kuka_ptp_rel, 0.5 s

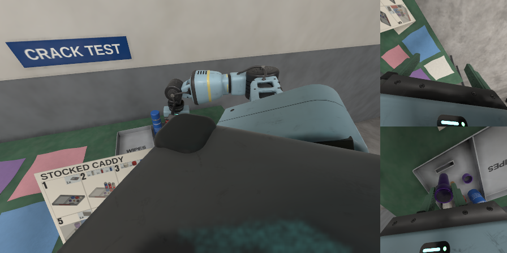R joints 64 87 -67 106 -95 79 -102, 348 -513 171, 0 0 -100, 85 52 0, 37. L joints 114 35 -76 69 94 -116 37, 525 273 464, 0 0 -100, 0 100 0, 110. Torso joints 513. Base. Head -63 41. Camera 57 -75 645, 34 -67 -66, -89 -45 0

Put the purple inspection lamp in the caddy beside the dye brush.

R: PTP_REL {A1 6.91, A2 -16.60, A3 -1.77, A4 -19.01, A5 -3.70, A6 5.03, A7 -14.18}
R: GRIP(0.2)
L: PTP_REL {A1 -0.19, A2 -0.06, A3 -0.08, A4 -0.04, A5 -0.01, A6 0.08, A7 0.00}
